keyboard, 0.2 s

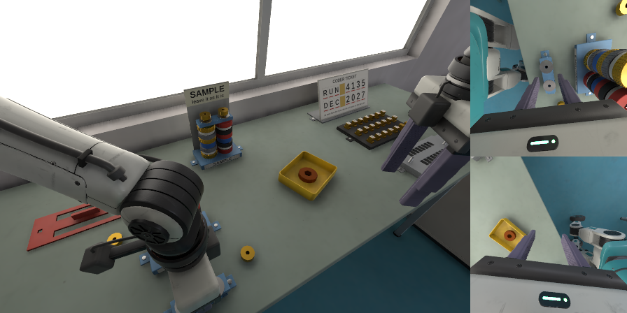R 296 277 246, 0 100 0, -14 0 -99, 69. L -66 420 118, 0 100 0, -46 0 89, 49. Base. Head -4 41. Camera 1328, 0 66 75, 100 0 0

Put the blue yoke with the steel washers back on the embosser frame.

R> d2 s1 L> a1 w10 B -10 0 -0.3
